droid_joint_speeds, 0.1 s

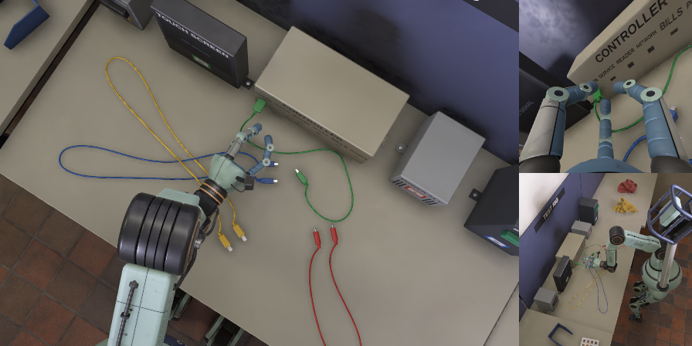R joints -18 55 122 23 -87 158, 570 100 81, 99 -8 -12, -14 -35 -92, 25, tips 0 -21 146, 18 11 146, -17 10 146. Torso joints 290. Base. Camera 391 -10 1184, 10 6 -99, 54 -84 0

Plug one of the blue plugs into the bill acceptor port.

[-0.50, -0.11, -0.09, 1.36, 0.32, 0.28, 0.81, 0.000, 0.000, 0.000, 0.000, 0.000, 0.000, 0.000, 0.000, 0.000, 0.000, 0.000, 0.000, 0.00]
